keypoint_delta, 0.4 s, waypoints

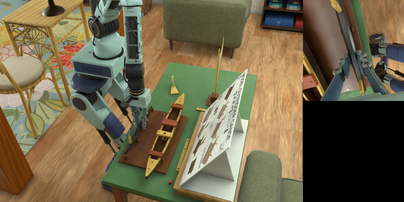R -102 944 981, 0 100 -1, -94 0 35, 21. Base. Camera 1001, -4 64 77, 100 6 0

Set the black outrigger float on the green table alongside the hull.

R500511500480500507519500493 B500500500
